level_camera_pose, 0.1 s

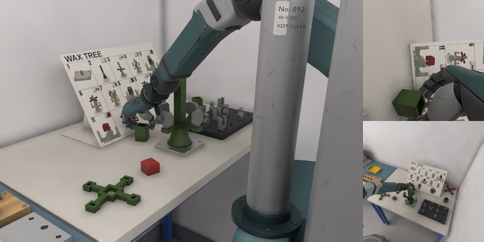R -124 370 990, 14 81 57, -97 0 24, 49, tips 15 15 124, 21 79 125, 4 78 125. Base. Camera 1220, 0 34 94, 100 -1 0
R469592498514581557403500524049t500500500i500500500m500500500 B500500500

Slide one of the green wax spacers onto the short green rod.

R469594498514581557403500524040t500504500i500495500m500495500
